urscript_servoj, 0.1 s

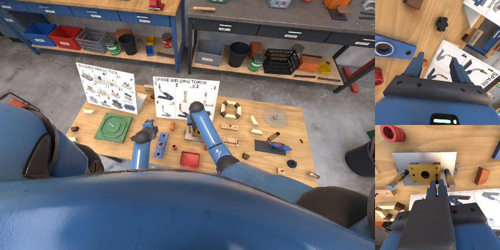R joints -32 18 74 0 -92 -158, 477 28 99, 0 0 -100, -17 99 0, 8. L joints 11 -24 116 0 -52 -80, 421 282 137, 63 12 -77, 71 31 63, 65. Torso joints 838. Base. Camera 91 10 923, 43 7 -90, 17 -99 0
servoj([-0.5514, 0.3129, 1.2931, -0.0006, -1.6033, -2.7593]) # right
rq_move(233) # right
servoj([0.1895, -0.4191, 2.0187, -0.0041, -0.9039, -1.3921]) # left
rq_move(79) # left
set_torso([0.838])
set_base([0.000, 0.000, 0.0000])

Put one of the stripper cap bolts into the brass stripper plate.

servoj([-0.5516, 0.3128, 1.2802, -0.0008, -1.5887, -2.7588]) # right
rq_move(255) # right
set_base([0.000, 0.000, 0.0001])
